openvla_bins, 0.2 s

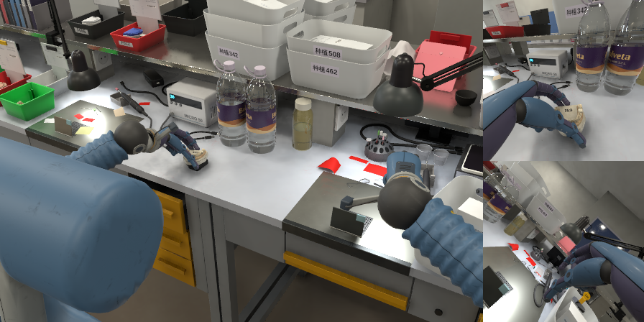R 320 57 1052, 21 38 90, 21 -92 34, 30, tips 15 9 144, 15 74 142, 2 34 80, -9 31 70. L -138 -13 1448, 67 54 51, 11 61 -79, 65, tips 16 1 143, 24 -78 143, 7 -80 143, -10 -36 58. Camera 810, -4 -83 -55

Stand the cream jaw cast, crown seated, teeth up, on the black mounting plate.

128 128 128 128 128 128 65 128 128 128 128 128 128 128 128 128 128 128 128 128 128 128 128 128 128 147 128 131 128 128 125 128 128 126 128 128 128 128
